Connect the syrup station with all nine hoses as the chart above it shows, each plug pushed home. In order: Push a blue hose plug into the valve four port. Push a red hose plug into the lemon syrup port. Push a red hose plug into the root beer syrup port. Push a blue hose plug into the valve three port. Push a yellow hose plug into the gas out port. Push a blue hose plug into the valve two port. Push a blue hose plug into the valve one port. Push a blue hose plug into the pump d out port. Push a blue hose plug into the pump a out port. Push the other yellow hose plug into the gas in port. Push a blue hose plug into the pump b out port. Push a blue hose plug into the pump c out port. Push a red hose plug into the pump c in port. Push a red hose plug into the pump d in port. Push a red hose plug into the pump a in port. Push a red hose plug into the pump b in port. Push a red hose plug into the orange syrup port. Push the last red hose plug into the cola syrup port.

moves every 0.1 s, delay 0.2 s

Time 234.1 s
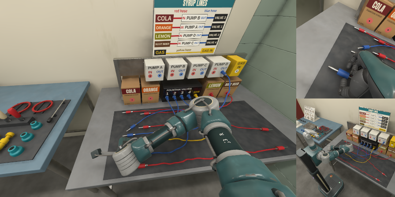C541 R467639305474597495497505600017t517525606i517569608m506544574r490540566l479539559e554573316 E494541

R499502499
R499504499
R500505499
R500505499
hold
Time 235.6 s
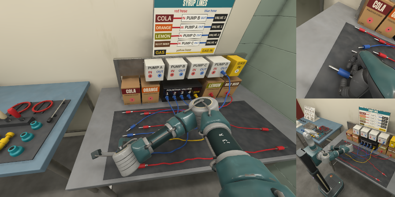C541 R467640305474596495497505600016t517525606i517569608m506544574r490540566l479539559e554574315 E494541

hold
Rt500504500i500495500
Rt500502500i501495500
Ri501495500
Rt500502500i501495500
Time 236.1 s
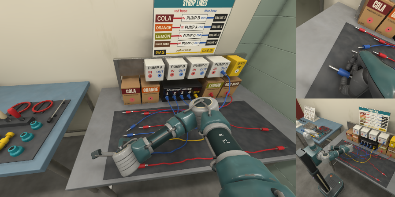C541 R467640305474596495497505600008t518530606i518563608m506544574r490540566l479539559e554574315 E494541

Rt500503500i500495500
Rt500499500i500499499
Rt501508496i502491495m500500498r500500498l500500499
R500501499t502517491i504484489m500500497r500500497l500500497
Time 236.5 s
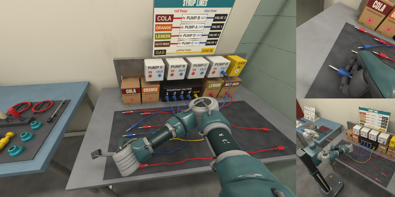C541 R467639305474596495497505600006t518531607i518560609m506544574r490540566l479539559e554574315 E494541

Rt503523486i504479485m500500497
Rt502522487m500500497r500500497
R499495499t502523487i505478485m500500497r500500497l501501498
R499486499m500500497l501501498
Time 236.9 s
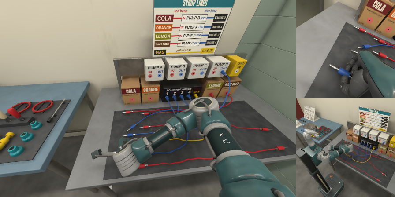C541 R467640305474597495497505600004t518533606i518559608m506544571r490540563l479540557e554574315 E494541

R501473501500501501500i505477484m500500497r500500497l501501498e504482503
R504461504499503501500t502522486m500500497l500500498e509473504
R510458509497507502500m500500497r500501497l500500498e516474501
R517465517495512504500e527480497
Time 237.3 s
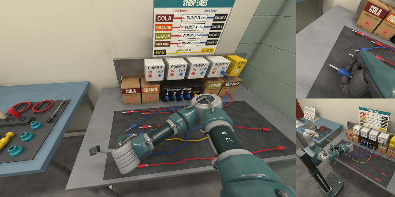C541 R468629306473596495499505600003t518533606i518559608m506544567r490540560l479541554e556568316 E494541

R523474522494516505500m500500497r500501498l500501498
R525479524494518505500
R524482524493518505500
R524483524493518505500m500501499r499501499
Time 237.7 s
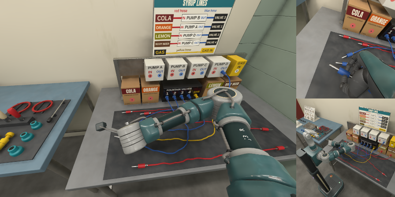C541 R476616314466594494520514597003t518533606i518559608m506544564r490541557l479541552e568562314 E494541

R524483524494518505500
R524483523494518505500e524491490
R524483523494518505500r500502499e523490489
R524482523493518505500
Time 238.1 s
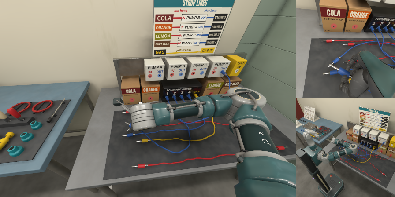C541 R488607326456590495545527585004t518533606i518559608m506545563r490542557l478541551e579558310 E494541

R524483523493518505500
R524485523494517505500
R524482523494517505500
R524482523494518505500
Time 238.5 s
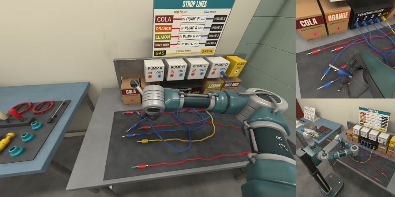C541 R497602335449586498561537570004t518533606i518559608m506545563r490543556l478541551e587558305 E494541

R524483523494518505500
R523483523494518506500
R523483522493518506500
R524483522493518505500
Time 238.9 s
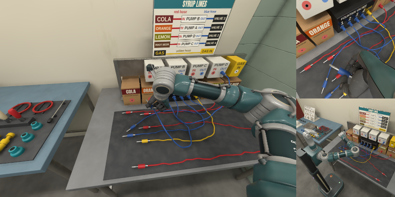C541 R508593347442581506574550545004t518533606i518559608m506545563r490543556l478541551e592556302 E494541

R524482523494518505500e504490496
R523482525494518505500
R520485529494516505500
R515489535495513504500
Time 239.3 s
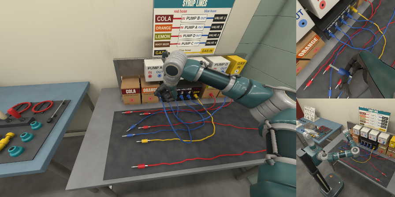C541 R518584358438578514579559520004t518533606i518559608m506545563r490543556l478541551e594551301 E494541

R508495535497509502500
R501499528
R498501517
hold
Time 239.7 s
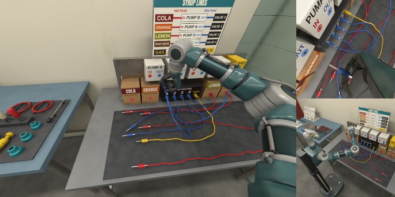C541 R521583371438576517578562509004t518533606i518559609m506545563r490543556l478541551e588551304 E494541

hold
R499500499
hold
hold
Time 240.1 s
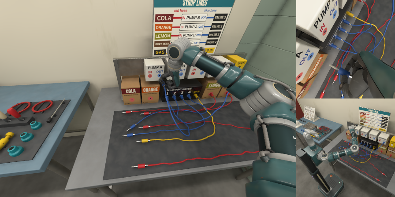C541 R521583372438576517578562509004t518533606i518559609m506545563r490543556l478541551e587551305 E494541

hold
hold
R499500498
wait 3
R497502513501499500500
R495503526501498500500t501522486i505477482
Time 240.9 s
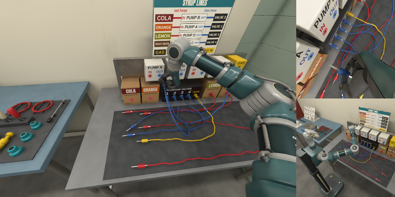C541 R521583372438576517578562509004t518533606i518559609m506545563r490543556l478541551e587551305 E494541

R495503530501498500500e480497511
R496501524501498500500e484495508
R498500512
R499500503501500500500
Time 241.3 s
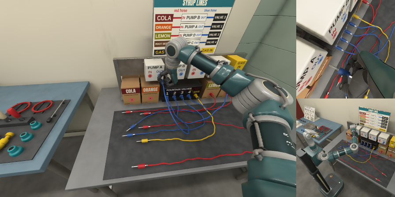C541 R519583383437576516578562512003t518533606i519559609m506545563r490543556l478541551e580549309 E494541

hold
hold
hold
R499500500
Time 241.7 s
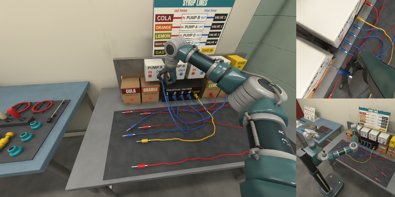C541 R519584384437576517578562512003t518533606i519559609m506545563r490543556l478541551e580550309 E494541

R499501501
R499501502
R499501502
R499500503
R498500504
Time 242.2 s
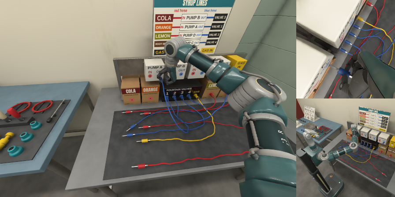C541 R519584385437576516578562512003t518533606i519559609m506545563r490543556l478541551e579550309 E494541

R498500504
R499500504
R499500504
R498500505
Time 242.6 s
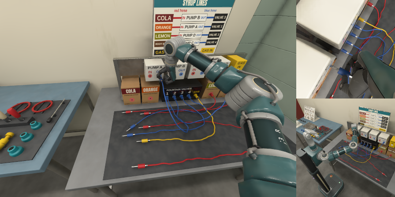C541 R519584387437576516578562512003t518533606i519559609m506545563r490543556l478541551e577550310 E494541

R498500504
R499500498
R500500497
hold
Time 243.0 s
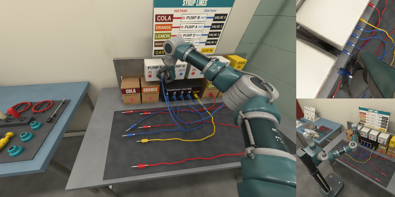C541 R519584389437576516578562512003t517534606i519559609m506545563r490543556l478541551e576550311 E494541

R499500499
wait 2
R499500500
R498499501
R498499503
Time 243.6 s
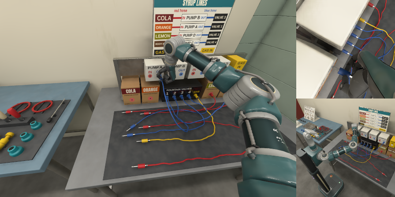C541 R519584388437576517578562512003t517534606i519559609m506545563r490543556l478541551e576550311 E494541

R497500506
R497500508
R497500509
R498499510
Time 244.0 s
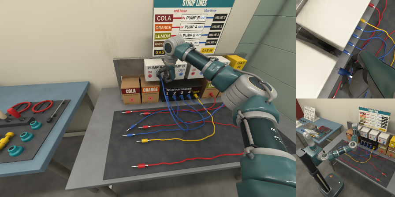C541 R518584391437576516578562512003t516534606i518560609m506545563r490543556l478541551e574549312 E494541

R497500512
R497500513
R497500513
R498500509
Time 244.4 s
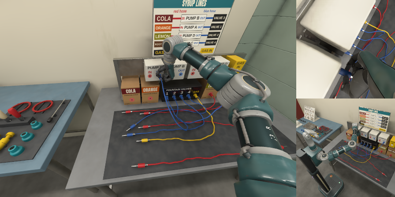C541 R518584394437576516578562512003t514534606i518560609m506545563r490543556l478541551e571549314 E494541

hold
hold
R499500499
R500501494
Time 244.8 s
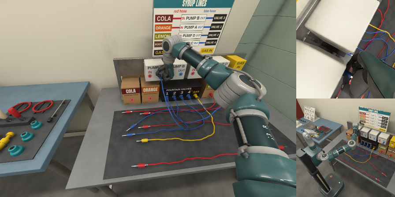C541 R518584395437576516578562512003t514534606i518560609m506545563r490543556l478541551e569549314 E494541

R500501494
R500500495
Rt504522486i505477483
hold
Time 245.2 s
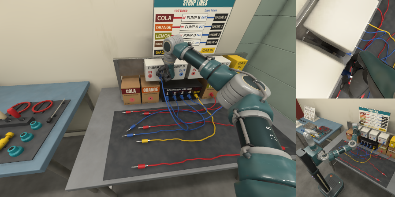C541 R518584393437576517578562512003t516534606i519559609m506545563r490543556l478541551e572549312 E494541

R499500498
hold
R500500498
hold
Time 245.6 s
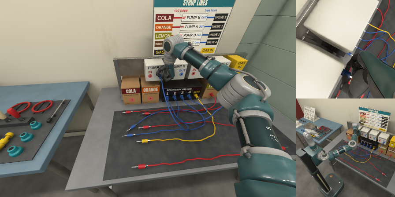C541 R518584393437576517578562512003t517534606i518559609m506545563r490543556l478541551e572549312 E494541

Rt502520489i504480486
Rt501509496i502491495
Rt500499500i499500500
Ri499501500
Rt500498500i499502500
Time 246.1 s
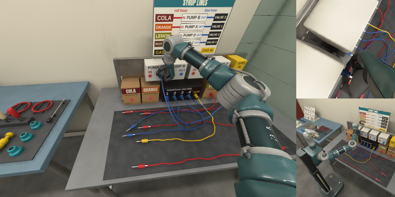C541 R518584393437576516578562512004t517533606i519560609m506545563r490543556l478541551e572549312 E494541

Rt500498499i500502499
Rt500495501i500504499m500500501
Rt499491500i499508499m500499505r500500503l500499504
Rt499493500m500500506r500497506l500499503
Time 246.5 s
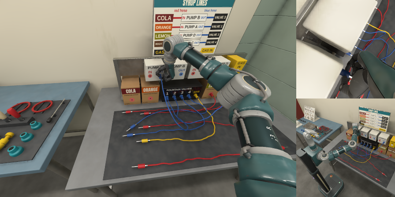C541 R518584393437576516578562512008t517531606i518562608m506545563r490543556l478541551e572549312 E494541

Rt500498499i500504499m500500506r500498504l501498506
Ri500501500m500500506r500498506l501499504
R503496493m500499505r500499505l501499504
R508491487l500500502
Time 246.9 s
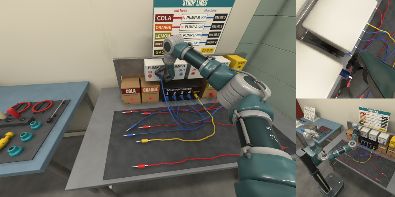C541 R518584393437576517578562512017t517524606i517569607m506544570r490541562l479539557e572549312 E494541

R512487477m500500502r500500502l500500502
R511487469l500500501
R506490461
R502494455
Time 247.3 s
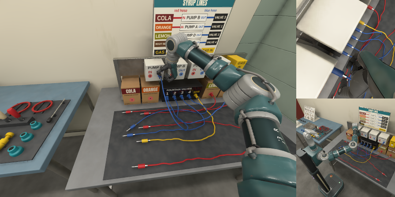C541 R522580386437576517578562512017t517525606i517570608m506543574r490540566l479539559e581549308 E494541

R500498451e528500482
R499498450
R499498450
R499498450
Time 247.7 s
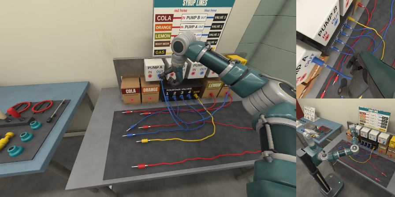C541 R524577365437576517578561513017t517525606i517570608m506544574r490540566l479539560e592549301 E494541

R499498457
R499499466
R499500480
hold
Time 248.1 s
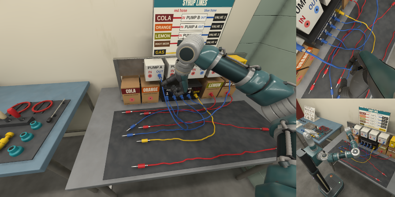C541 R524576348437576518578561513017t517525606i517570608m506544574r490540566l479539560e600550295 E494541

hold
hold
hold
hold
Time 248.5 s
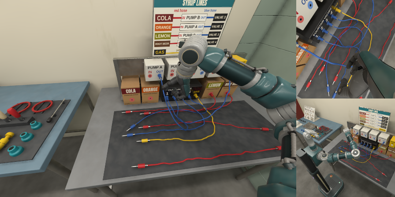C541 R524576346437576517578562512017t517525606i517570608m506544574r490540566l479539560e600550295 E494541

R498500499
R498500500
R498500500
hold
hold
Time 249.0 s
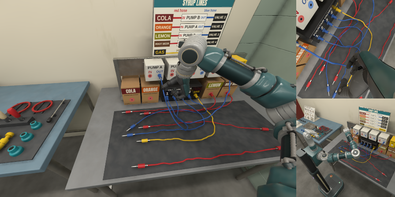C541 R524576346437576517578562512017t517525606i517570608m506544574r490540566l479539560e600550295 E494541

hold
B495497501
B483490500
B468481500
B456475499
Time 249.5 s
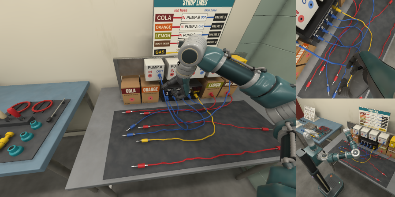C541 R524576346437576516578561512017t517525606i517570608m506544574r490540566l479539560e600550295 E494541

B452472499
B455474499
B464479499
B477487500
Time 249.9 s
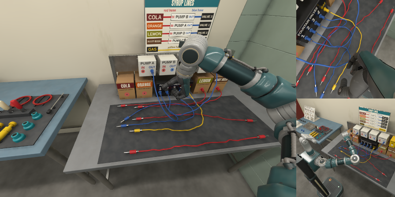C541 R524576347437576517578562513017t517525606i517570608m506544574r490540566l479539560e598550297 E494541

hold
hold
hold
hold
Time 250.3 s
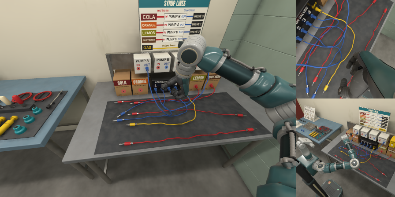C541 R523576347437576517578562512017t517525606i517570608m506544574r490540566l479539560e600550295 E494541

hold
hold
hold
hold
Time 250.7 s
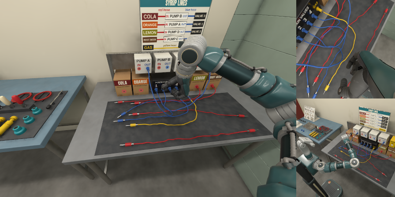C541 R524576346437576517578562512017t517525606i517570608m506544574r490540566l479539560e600550295 E494541

R492505498502495498500
R484509497504490497500
R476513496506486495500
R473514495507484494500
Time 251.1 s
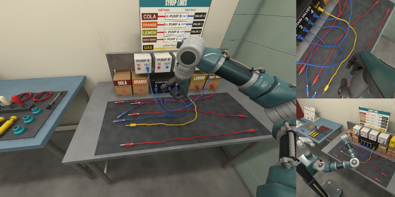C541 R519578346438577513578559522017t517525606i517570608m506544574r490540566l479539560e599551296 E494541

R471515495507483494500
R471514495507483494500
R471514495507483494500
R471512495507482494500
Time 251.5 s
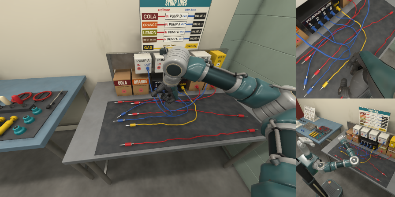C541 R509584344442581507575550544017t517525606i517570608m506544574r490540566l479539560e593552301 E494541

R471512495507482494500
R471512495508483495500e484500510
R471512495508483495500e483500510
R472511495507483494500e483501510
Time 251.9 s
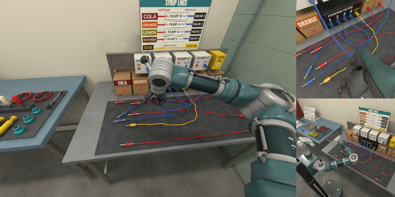C541 R498589342448585501564538566017t517525606i517570608m506544574r490540566l479539560e586553306 E494541

R471512494507482494500e481502510
R472513495507482494500e482501509
R473512495507483494500
R474512495507483494500
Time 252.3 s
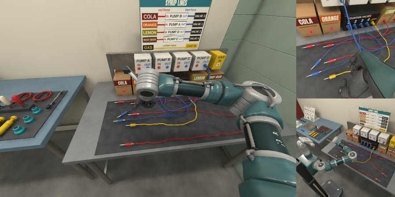C541 R486594340455589497547526584017t517525606i517570608m506544574r490540566l479539560e578554310 E494541

R474512495508483495500
R476514495508483495500
R479514495507483494500
R482516496507482494500
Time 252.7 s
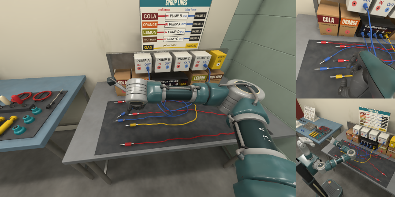C541 R475600339465594497523512597017t517525606i517570608m506544574r490540566l479539560e570555313 E494541

R486521497507482494500
R491529498507484495500e497507500
R497540500505489497500e500513499
R505548501503494498500
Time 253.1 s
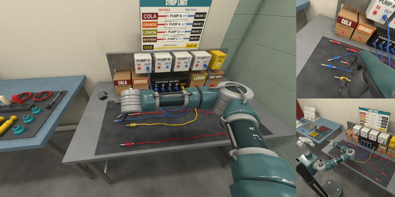C541 R471612338473596498499501600017t517525606i517570608m506544574r490540566l479539560e567560314 E494541

R521542506501497499500
R533525511
R535515511
R526509508e523499489
